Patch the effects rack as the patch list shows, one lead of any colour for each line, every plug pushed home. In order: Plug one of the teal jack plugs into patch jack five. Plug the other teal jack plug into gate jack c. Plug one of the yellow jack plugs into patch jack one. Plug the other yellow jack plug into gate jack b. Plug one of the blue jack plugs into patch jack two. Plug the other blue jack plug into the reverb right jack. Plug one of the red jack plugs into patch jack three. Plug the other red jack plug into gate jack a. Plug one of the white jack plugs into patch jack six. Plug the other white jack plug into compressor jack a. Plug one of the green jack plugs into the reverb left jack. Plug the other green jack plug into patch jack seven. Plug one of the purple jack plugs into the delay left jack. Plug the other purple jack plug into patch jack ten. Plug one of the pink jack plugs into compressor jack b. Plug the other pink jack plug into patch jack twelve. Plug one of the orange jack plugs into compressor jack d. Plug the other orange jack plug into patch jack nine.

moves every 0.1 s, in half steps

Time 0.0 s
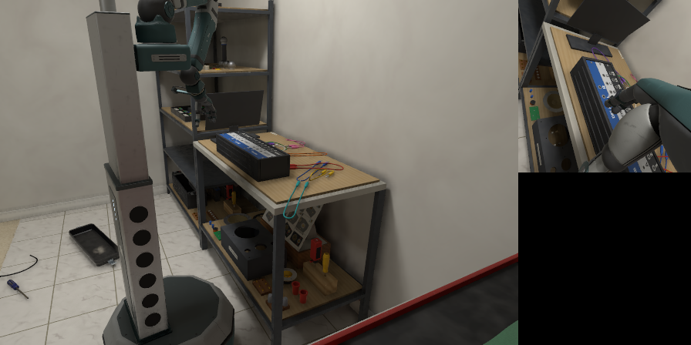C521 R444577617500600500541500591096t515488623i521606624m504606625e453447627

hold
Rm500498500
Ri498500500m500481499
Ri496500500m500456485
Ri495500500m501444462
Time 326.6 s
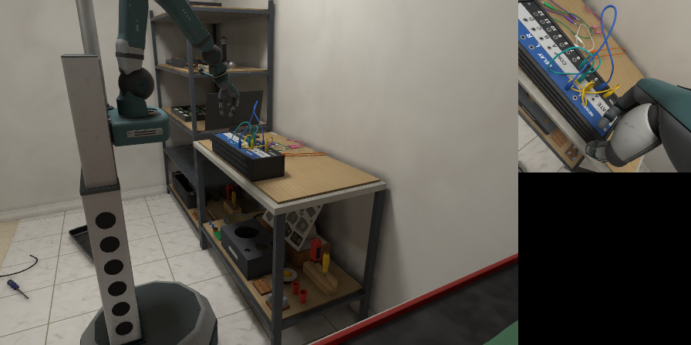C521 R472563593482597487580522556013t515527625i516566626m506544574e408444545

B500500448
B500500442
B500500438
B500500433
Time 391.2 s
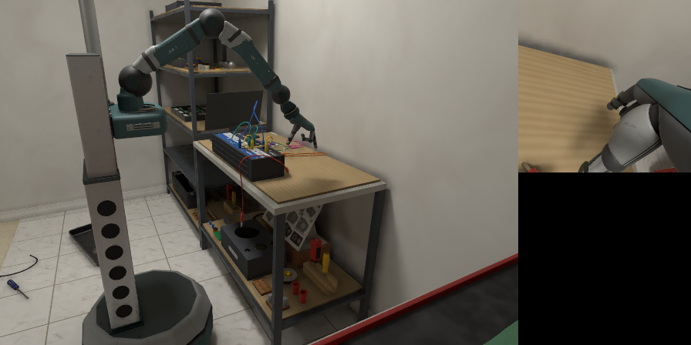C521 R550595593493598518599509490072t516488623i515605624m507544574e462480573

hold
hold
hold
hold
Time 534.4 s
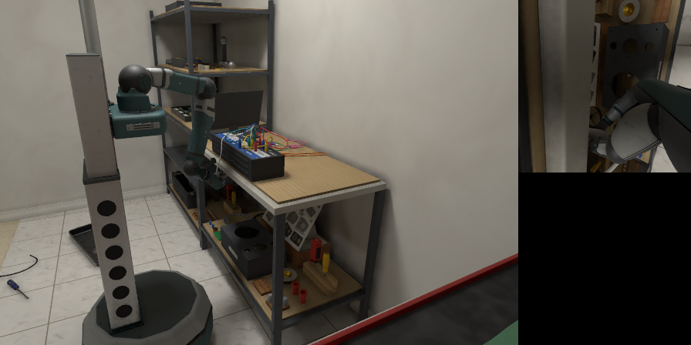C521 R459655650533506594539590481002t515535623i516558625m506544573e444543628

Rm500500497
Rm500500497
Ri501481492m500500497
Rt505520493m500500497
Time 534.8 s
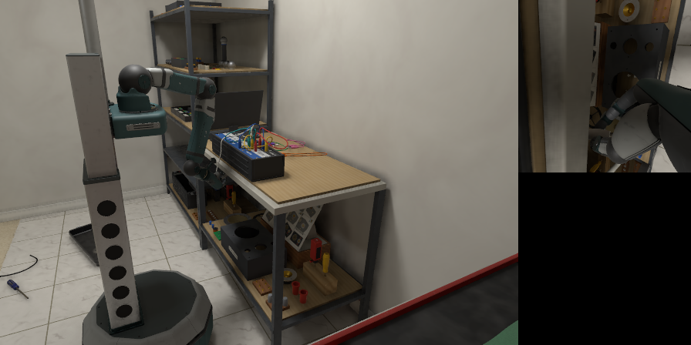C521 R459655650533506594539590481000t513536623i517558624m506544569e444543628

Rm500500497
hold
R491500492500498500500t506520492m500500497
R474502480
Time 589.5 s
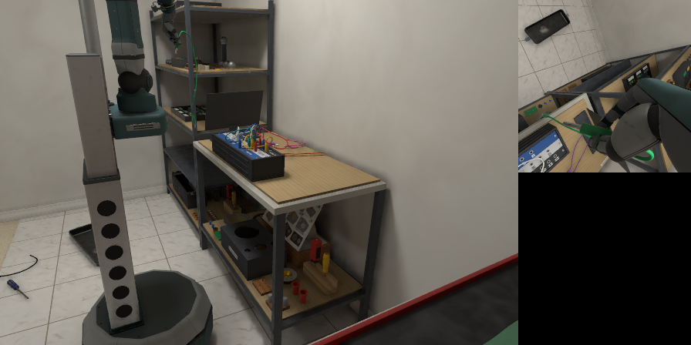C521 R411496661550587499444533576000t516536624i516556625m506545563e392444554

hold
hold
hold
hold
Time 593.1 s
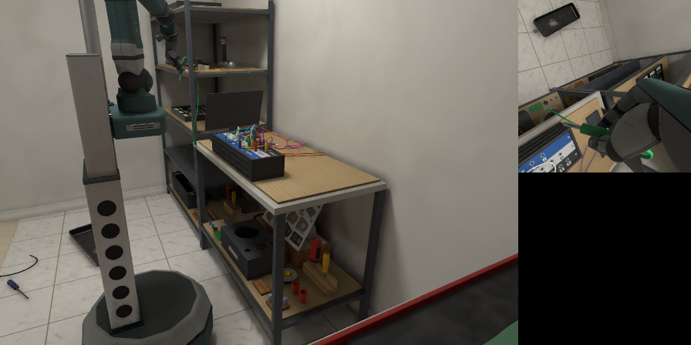C521 R414526656553585502442534574000t516536624i516556625m506545563e391444553

R527602477504506499500
R533600478507510497500
R543596481509514498500
R556590485511516496500
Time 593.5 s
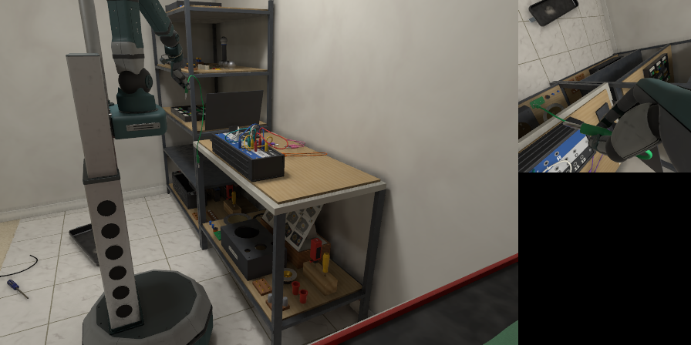C521 R421547652555584502448532579000t516536624i516556625m506545563e392443559

R573578493515520495500
R585562502520524492500
R596548508524524491500
R602540512525524487500
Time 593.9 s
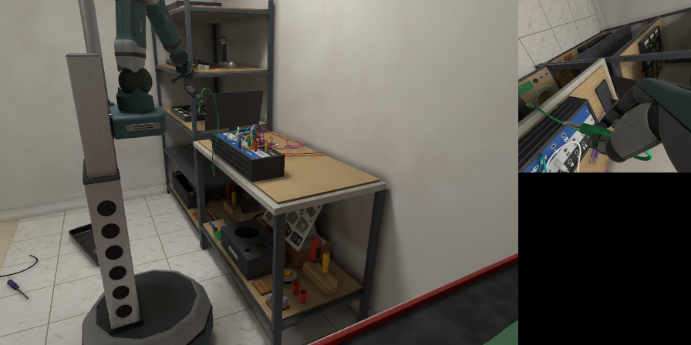C521 R435560652558582503461525589000t516536624i516556625m506545563e397444572

R607536515525524487500
R607534515523522487500
R608532513524522485500
R606530510522520484500
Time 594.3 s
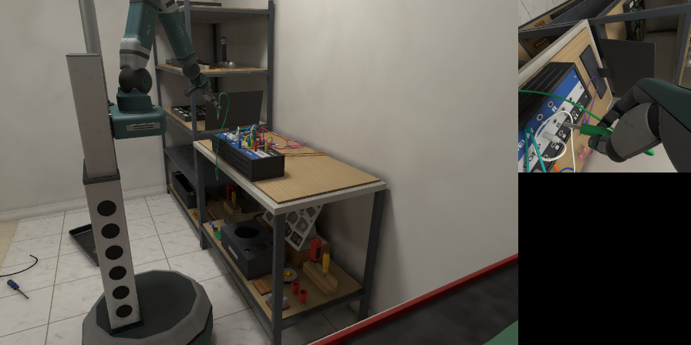C521 R458568655566575506479510597000t516536624i516556625m506545563e408448586

R607528509519520486500
R603528508517518485500
R598532509513516488500
R588540509508514491500
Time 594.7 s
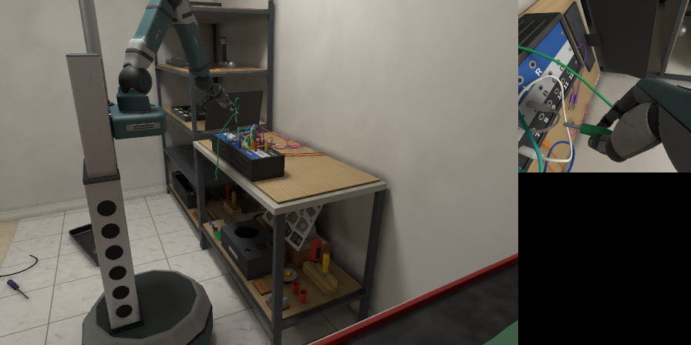C521 R478574657573568506492500600000t516536624i516556625m506545563e421456596

R568554508503510497500
R546564506502506498500
R525566505
R514560503
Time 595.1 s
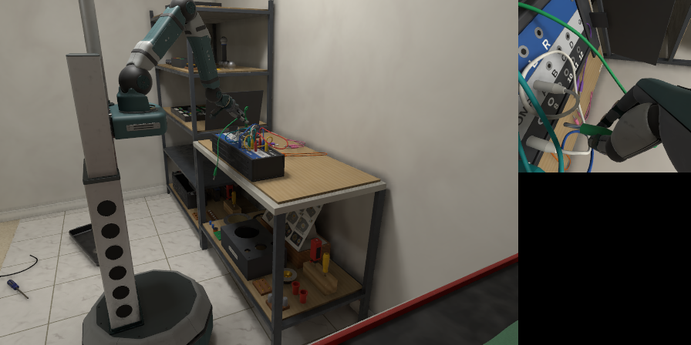C521 R489587658574567503497498600000t516536624i516556625m506545563e432466605

R506538501500500500500t503514495i502485494
Rt502508497i501491497m500500499
R500500500
hold
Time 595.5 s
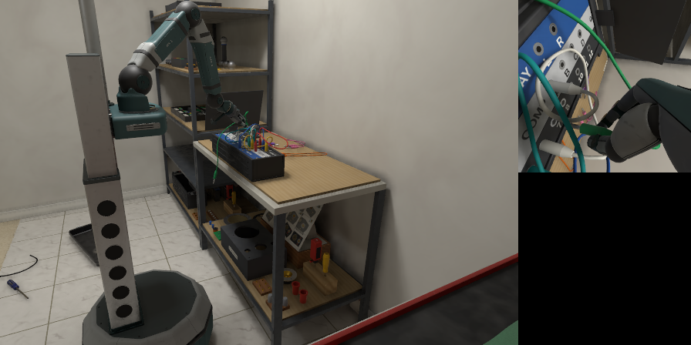C521 R490591659574567503498498600001t517535624i516556625m506545562e435470608

hold
hold
R500498500
hold
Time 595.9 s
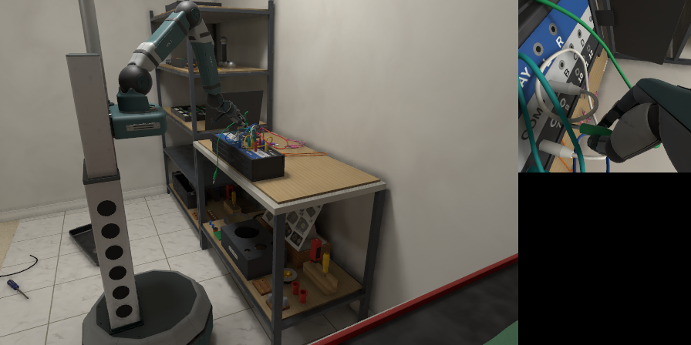C521 R490591659574567503498498600000t517535623i516556625m506545562e435470607

hold
hold
R504512499503504505500
R509524498504508509500
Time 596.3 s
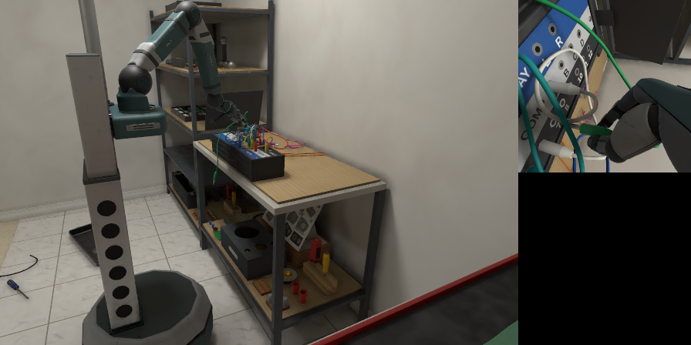C521 R490591659574567503498498600000t517535623i516556625m506545562e435471608

R509526498
R504518499
R500514500t500509498
R500512500
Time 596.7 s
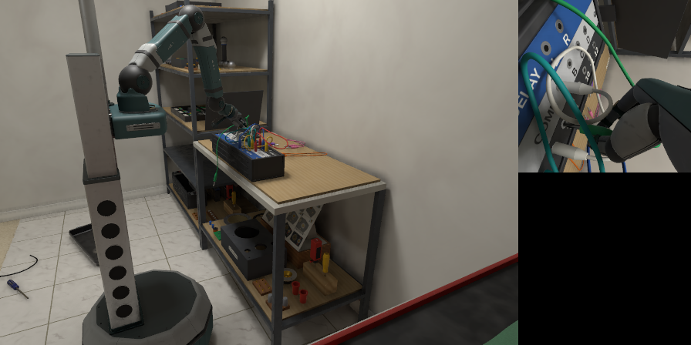C521 R491596658572570502501496600000t517535623i516556625m506545562e438474609

R500510500
hold
Rt500509497i502489496
hold
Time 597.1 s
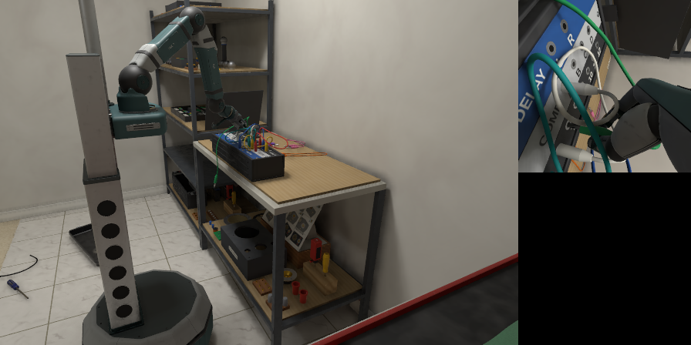C521 R491598658572570502501496600000t516535624i516556625m506545562e438475610

hold
hold
hold
hold
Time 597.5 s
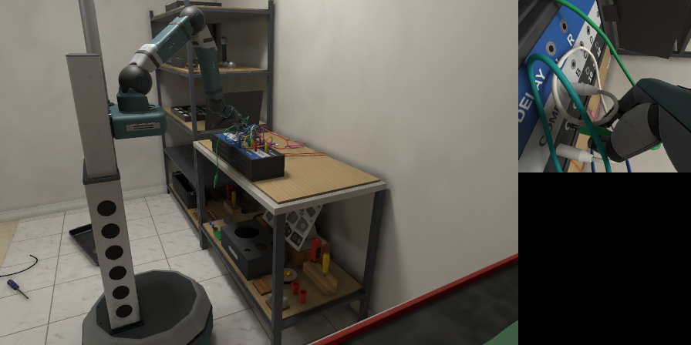C521 R491598658572570502501496600001t516535624i516556625m506545562e438475610

Rm500500501
Rt500506498i501494498m500500502
Rt500499500i500502500m500499504
Rt499495500i499507500m500499510
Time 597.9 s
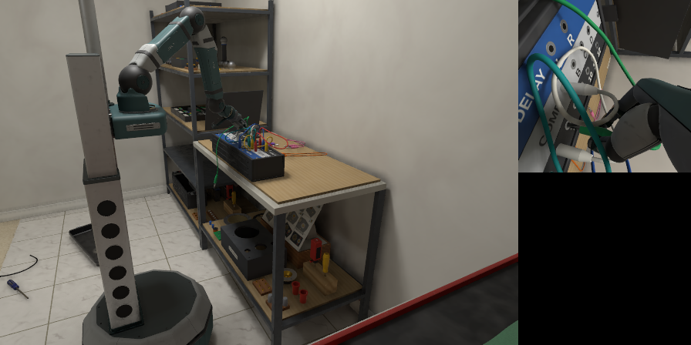C521 R491598658572570502501496600002t516534624i516557625m506545564e438475610

Rt499495500i499508500m500499506
hold
Rm500500502
hold
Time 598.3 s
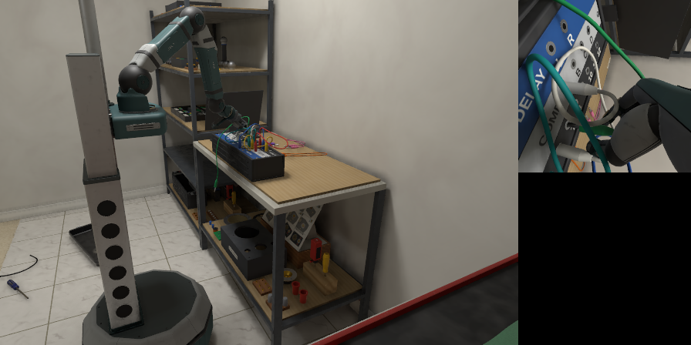C521 R491598658572570502501496600009t515530624i515564625m507544571e438475610

R500498500502502502500m500500502
R500494500502506509500i500499500m500500503
R500490500503510515500
R502488500502512519500
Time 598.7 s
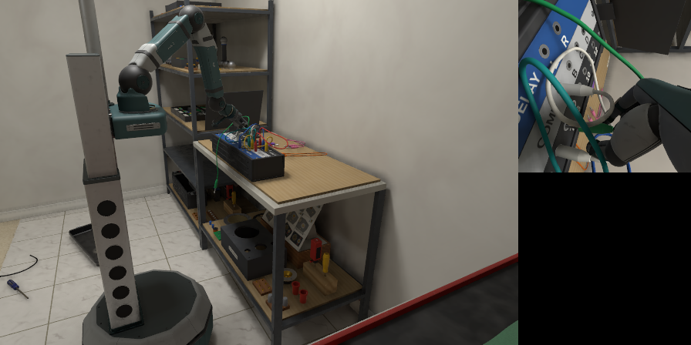C521 R491597658569572501504495600010t515529624i515565625m507543573e437473609

R502488500502512521500m499500502
R502496502503512517500
R500506502503508513500
R500508500500504508500i500497499
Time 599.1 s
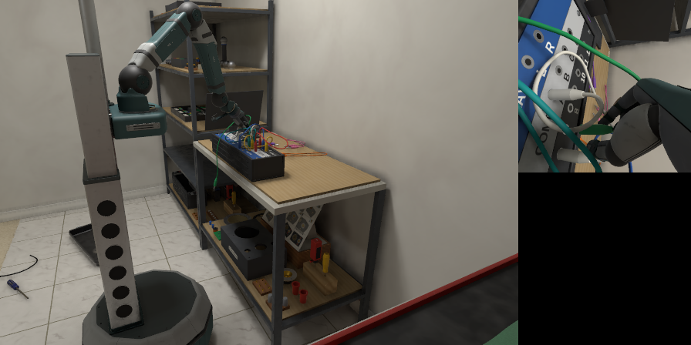C521 R491597659559581497513494599010t515529624i515566626m506543575e437471607

R500502500499502504500m500501500
hold
hold
R500500500i500498500
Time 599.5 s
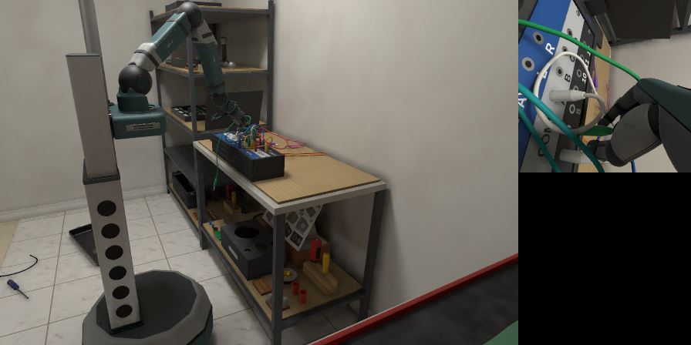C521 R491597659557582496514495599010t515529624i515564625m506544575e437471607

Rt500504500i499500500
Ri500501500m500500499
hold
Rt500503500
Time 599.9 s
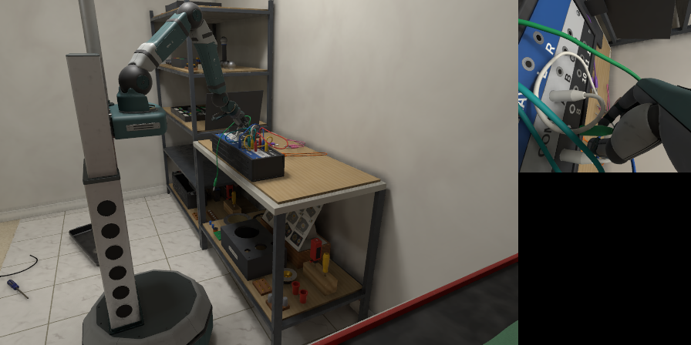C521 R491597659557582496514495599007t515533624i515565625m506544574e437471608

Rt500503500
hold
Rt500503500
Rt500503500
hold
Rt500499500i500499500
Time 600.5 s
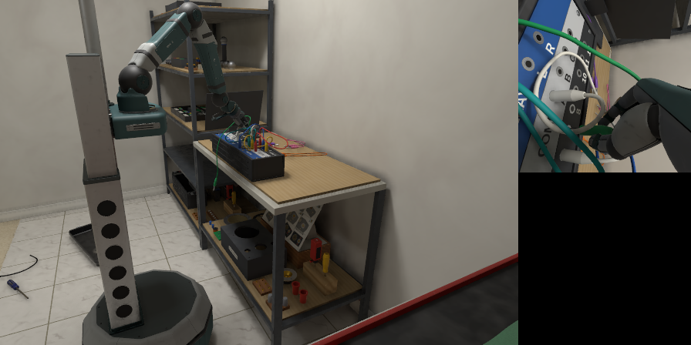C521 R491597659557582496514495599002t515537624i515565625m506544574e437471607

Rt500506498i501491498m500500499
Rt501514495i502484495m500500497
Rt502519493i503480493
Rt502518493m500500497
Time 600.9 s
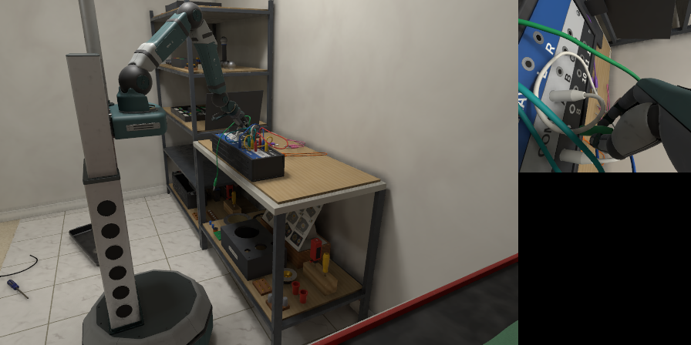C521 R491597659557582496514495599000t515539624i515562625m506544572e437471608

Rm500500497
Rm500500497
Rm500500497
Rm500500497
hold
Rt503526488i505474489m500500497
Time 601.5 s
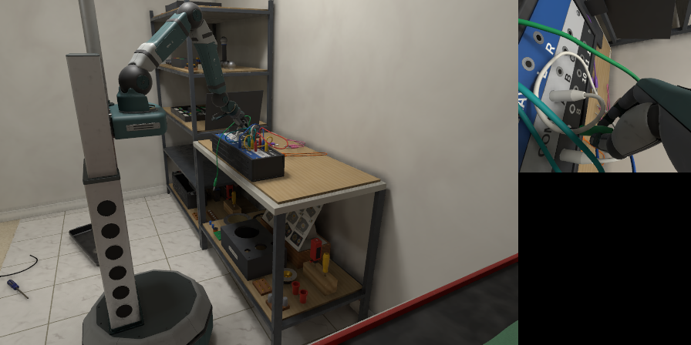C521 R491597659557582496514495599000t515539624i515562625m506544567e437471607

R498502500t506538477i508462478m500500497
R498504500t506540475i508461476
R500508500m500501498
R500510498i508460476
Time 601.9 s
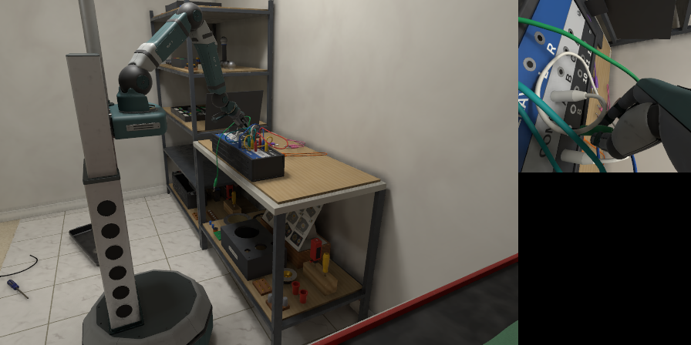C521 R490597659557582496514495599000t515540623i516562625m506544564e437472608

R500514498i508460476
R500520498
R502522498
R503526497
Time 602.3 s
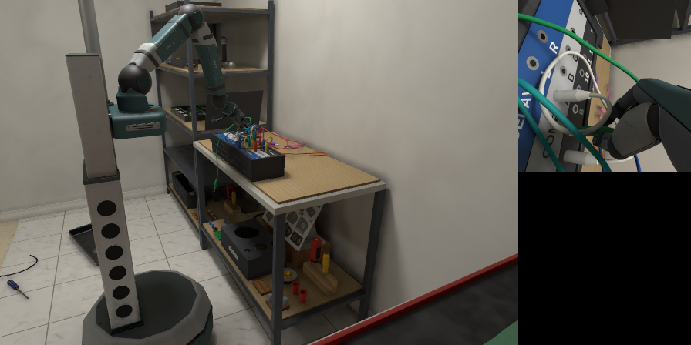C521 R491599659558581497514494599000t512541623i516562624m506545563e438473609

R503528497
R503528497
R503528497
hold
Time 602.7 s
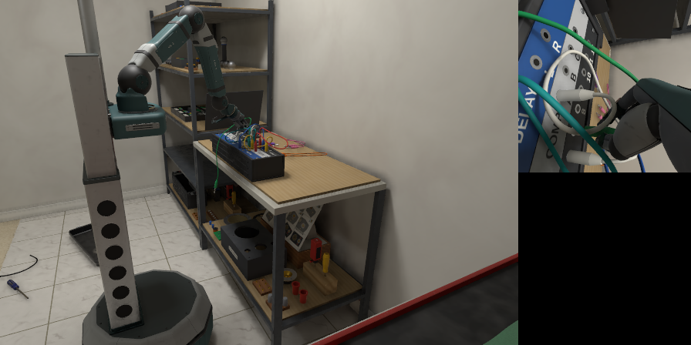C521 R491600659558581497514493599000t508542622i516562624m506545563e438474609

hold
hold
R502510498t513537478i508461477
R500500500t513535481i508462479
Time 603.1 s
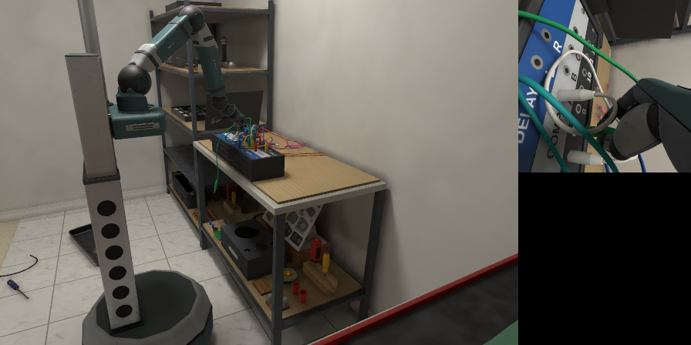C521 R490600658558581497514493599000t508542622i516562625m506545563e438474609

R500500500t510526488i505470486m500500502
R500500498t508506497i502487496m500499503
Rt506492502i499500501m500499510
Rt506490502i498501501m500499506
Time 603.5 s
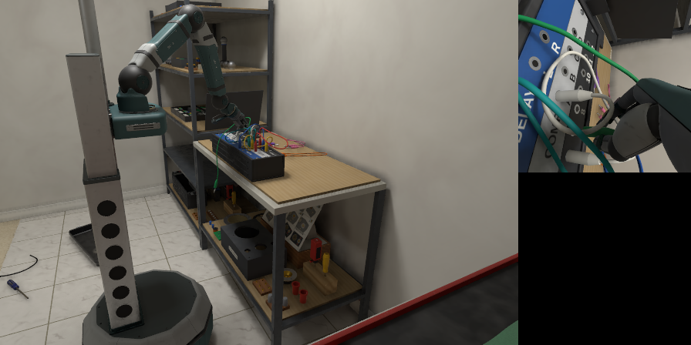C521 R490599658558582496514494599000t511538623i516561625m506544567e438473609

Rt506491502m500500505
R502500500i499501500m500500505
R500484500t500499500m500500505
R500468500m500501506
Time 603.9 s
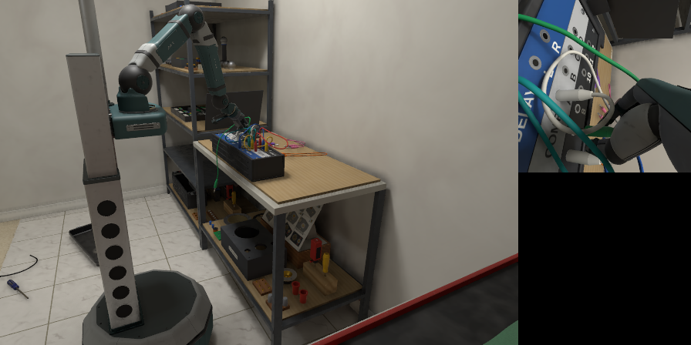C521 R491599659557582496514495599009t516530625i515564626m506543574e437473608

R498460500m500501504
R496462499i500499500
R496476499500500500500m500500499
Rm500500499
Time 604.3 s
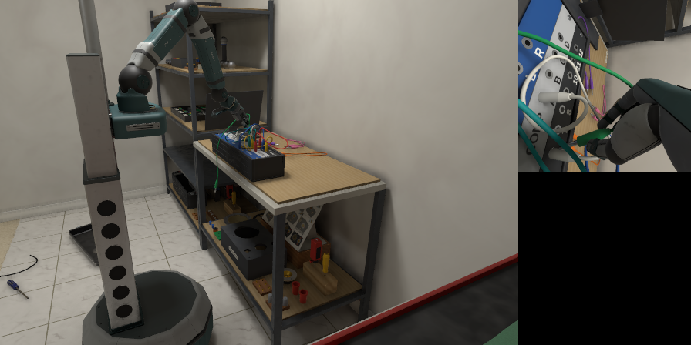C521 R490592659557582496514495599008t515531624i515564626m506544578e434467605

Rm500499498
Rt500505500i501493500m500499498
hold
Rt500505500i501493500
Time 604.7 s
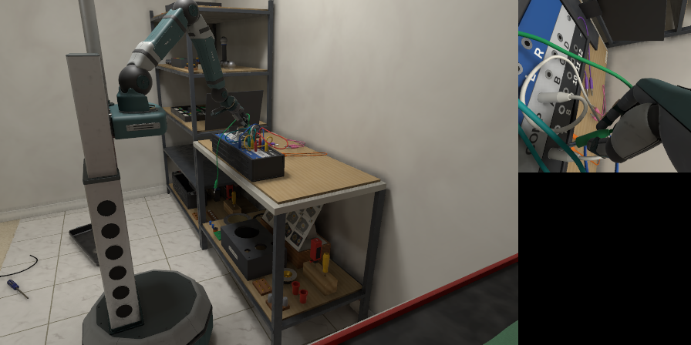C521 R490591658557582496514495599004t515533625i516560626m506543575e434467605

Rt500508498i501490497m500500499
Rt502522492i504476490m500500497
Rt504534484i507465482
R500502500t504537482i507463479m500500497
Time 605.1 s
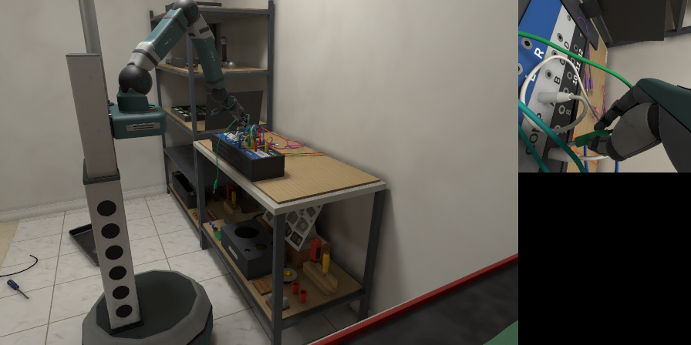C521 R490591658557582496514495599001t515534625i518557626m506543572e434467605

R500506500m500500497
R500512500t505529487i505471485m500500497
R502516498t505522492i503479491m500500497
R503518497t505518494i502483493m500500497
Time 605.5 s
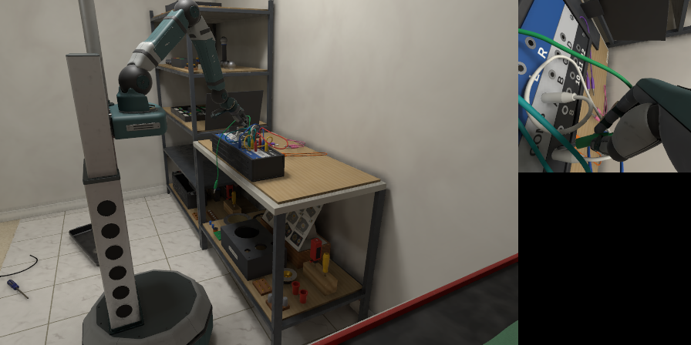C521 R490593659557582496514495599000t512535624i517555625m506543569e435469606

R503518497m500500497
R503518497m500500497
R503522497t505522492i504479491m500500497
R503524497t507525491i505475489
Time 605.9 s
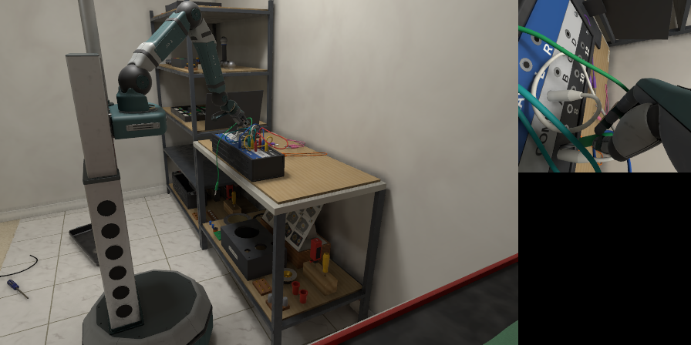C521 R490596658558582496514494599000t510537623i516554625m507543566e436471607

R502520498t506517493i503483492m500501498
R500516498t506511496i502489495m500501498
R498510498t505500502i500501501m500500510
R498504498i499501501
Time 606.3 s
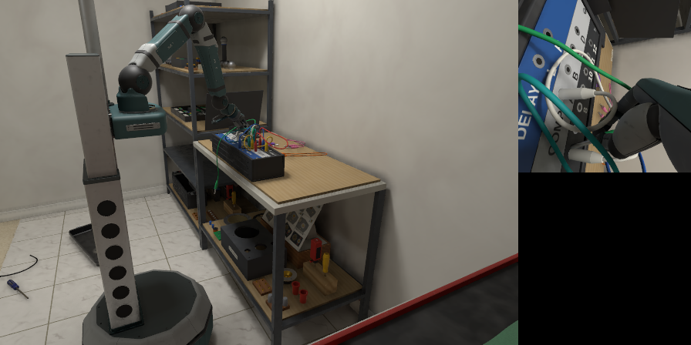C521 R490600658558582496514495599000t511541623i518549624m507544565e438474609

Ri499501501
R498500502t504508498i501493498
R502500502t505522491i504479490m500500498
Rt507533483i507467481m500500497
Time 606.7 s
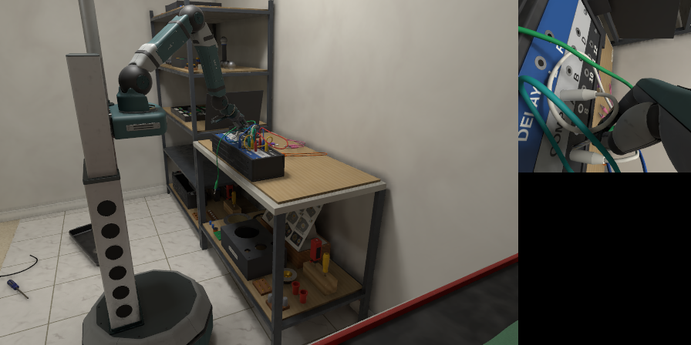C521 R490600658557582496514495599000t512542624i517550625m507543574e438474609

Rt507530485i506471484m500500497
Rt508531484i506472483m500500497
Rt506494503i499510504m500500497
Rt505495504i499511505m500500497
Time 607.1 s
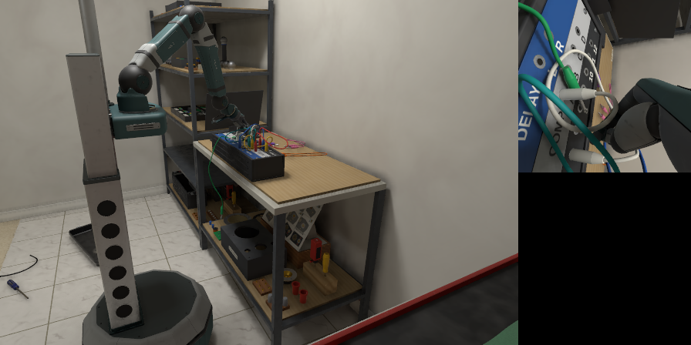C521 R490600658557582496514495599000t509552620i519537620m507544570e438474609

Rt506500502i501505501m500500497
Rt506493504i500511503m500500497
Rt505497502i500507502m500500499
Ri500507503
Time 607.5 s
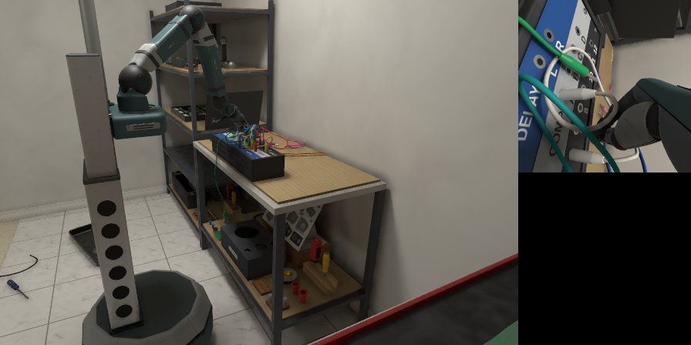C521 R490600658557582496514495599000t509549622i519542621m506545567e438474609

Rt504497501
Rm500499500
Ri501505502
Rt503496502
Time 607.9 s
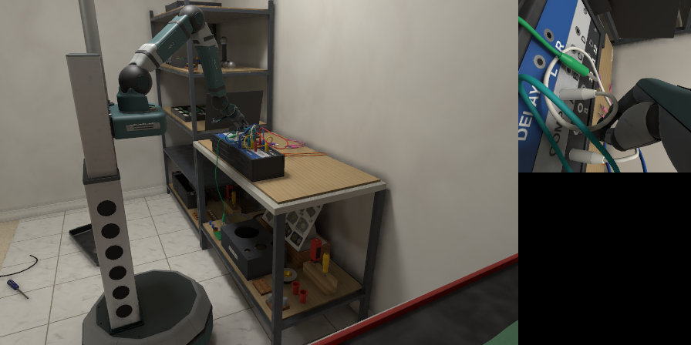C521 R490600658557582496514495599000t509550622i520542621m506544568e438474609

Ri502506503
hold
Rt502497501
hold
